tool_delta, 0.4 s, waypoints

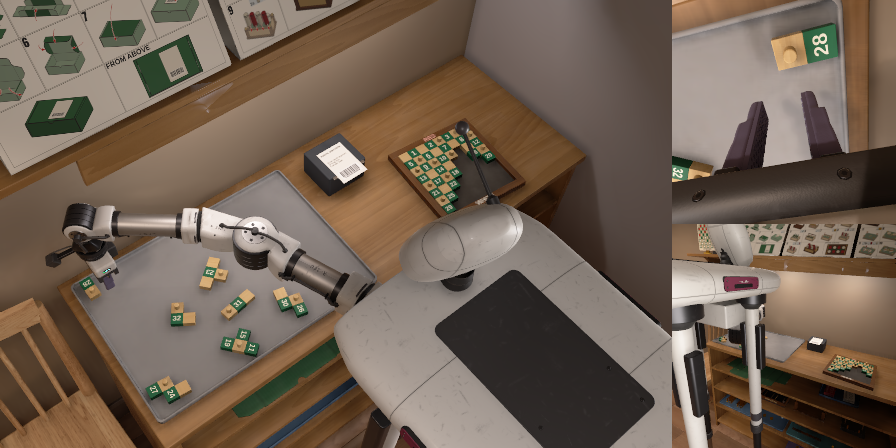R -491 1531 908, 0 100 0, -62 0 79, 31. Base. Camera 1593, 2 82 57, 100 -3 0

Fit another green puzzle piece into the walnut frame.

R500500500500500501500 B520537500
